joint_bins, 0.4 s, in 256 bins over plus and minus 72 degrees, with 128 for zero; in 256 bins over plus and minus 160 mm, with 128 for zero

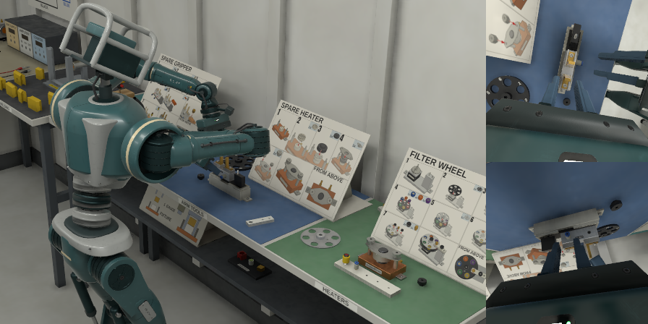R joints 86 14 -106 123 -144 96 -66, 415 -5 100, 71 0 -71, 1 100 1, 25. L joints 102 30 -108 94 -70 60 -33, 484 49 131, 1 -34 -94, -100 0 -1, 30. Torso joints 444. Base. Camera -1005 -1844 1193, 59 69 -42, 77 -64 1

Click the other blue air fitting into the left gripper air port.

128 128 128 128 128 129 128 59 135 131 129 129 134 133 126 69 128 128 128 128
